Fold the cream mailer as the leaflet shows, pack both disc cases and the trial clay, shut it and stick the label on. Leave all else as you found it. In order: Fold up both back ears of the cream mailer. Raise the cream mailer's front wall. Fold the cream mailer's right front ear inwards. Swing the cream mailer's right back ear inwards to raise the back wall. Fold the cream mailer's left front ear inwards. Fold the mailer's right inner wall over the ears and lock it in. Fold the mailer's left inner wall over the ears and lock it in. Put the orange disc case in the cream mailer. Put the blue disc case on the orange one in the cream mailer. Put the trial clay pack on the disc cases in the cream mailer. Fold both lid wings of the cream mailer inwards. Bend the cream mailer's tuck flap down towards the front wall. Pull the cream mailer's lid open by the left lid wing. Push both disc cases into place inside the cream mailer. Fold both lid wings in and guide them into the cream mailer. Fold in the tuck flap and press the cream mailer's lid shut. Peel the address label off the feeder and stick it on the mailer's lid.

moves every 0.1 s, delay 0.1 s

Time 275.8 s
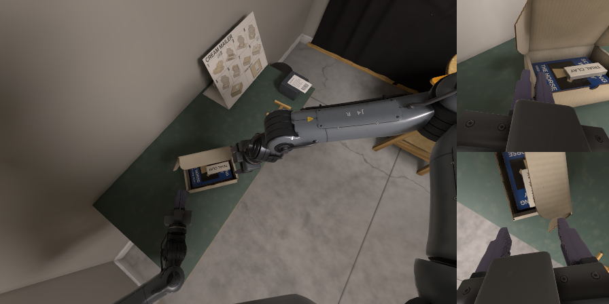C568 R507663304473594519480475595070e592564295 L453694282500521598598519496002e401639180 E492568

R453511492509503489500 L483501493489515505500
R459513493508502491500 L479500493490516504500
R467511495505501494500 L476499494491517504500
R482506498503500497500 L476499494491517504500
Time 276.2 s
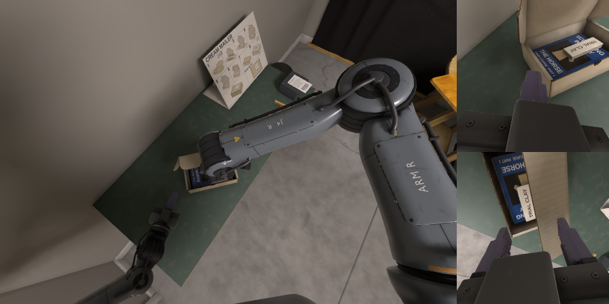C568 R487667300489594533479466591070e555565298 L445694279519537591593524471000e382624183 E492568

R495502499501500499500 L475499494491517504500
L476499494492517504500
L476499496493517504500
L477498498493516505500
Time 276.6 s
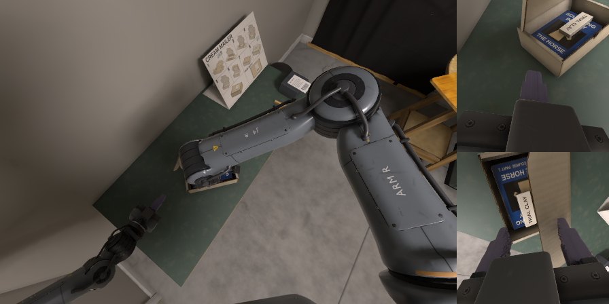C568 R482668300492593535478464591070e548567296 L435693276538550578580524445000e369604187 E492568

L479498501493516506500
L482498503493516507500
L485498506493516508500
L488498510493515510500
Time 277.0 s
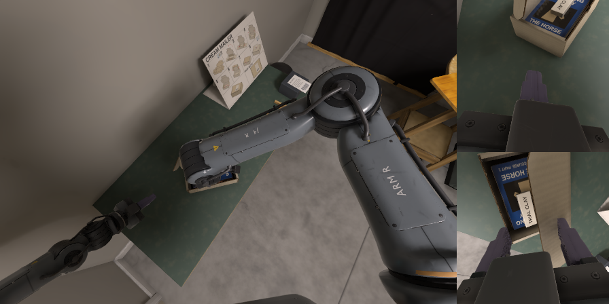C568 R482668300492593535478464591070e548567296 L424692276550563558560523423000e364592191 E492568

L492498514494515511500
L497499518493514511500
L501499522493512512500
L505499527493511514500
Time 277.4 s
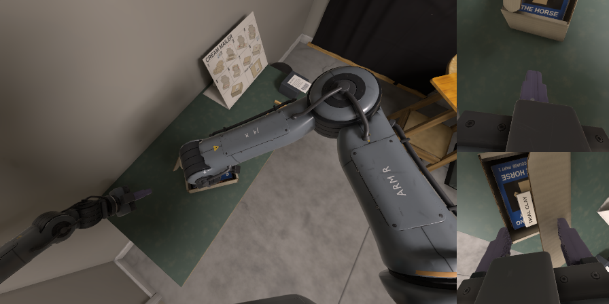C568 R482668300492593535478464591070e548567296 L421691283550577540538523410000e365595199 E492568

L510498532492510515500
L515497537492508515500
L519498541493506515500
L523498543493504515500e533515565
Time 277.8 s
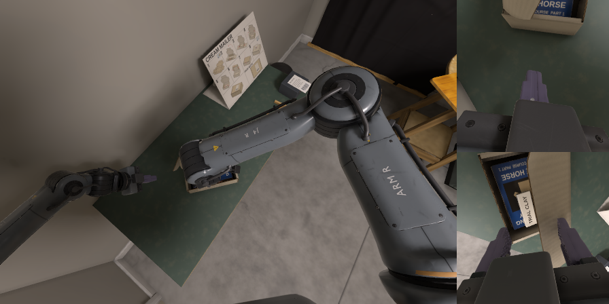C568 R482668300492593535478464591070e548567296 L425690296538588527522519404000e370603214 E492568

L526497544493503515500e539508568
L527497545494501514500
R500500500 L528498544495499513500
L530500541496498510500
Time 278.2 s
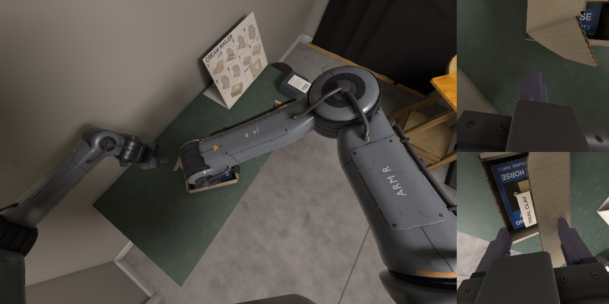C568 R482668300492593535478464591070e548567296 L435689315519597516514513402000e386607242 E492568

L532503537497497505500
L536509531497495498500
L539513526498494493500
L535513520499495491500
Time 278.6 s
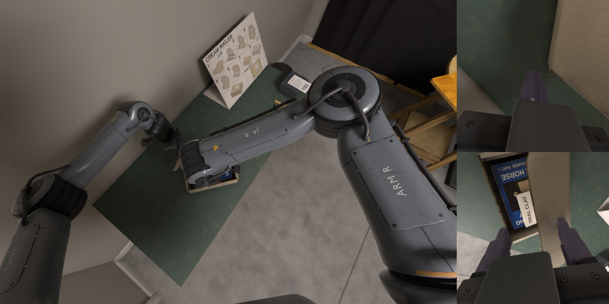C568 R482668300492593535478464591070e548567296 L452692334514599511519508402000e413607264 E492568

L527511515499496492500
L515506509500498495500
L505502503
hold
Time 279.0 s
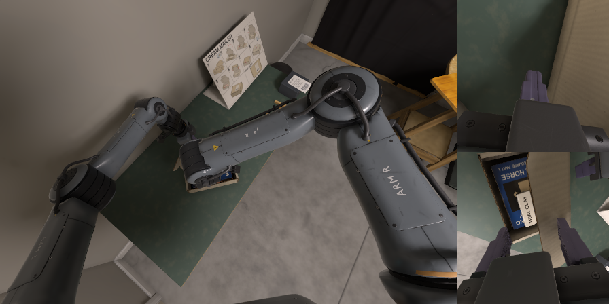C568 R482668300492593535478464591070e548567296 L461695339522597510524505403000e421607267 E492568

hold
hold
hold
R505490498e503491501 L487497495501499498500
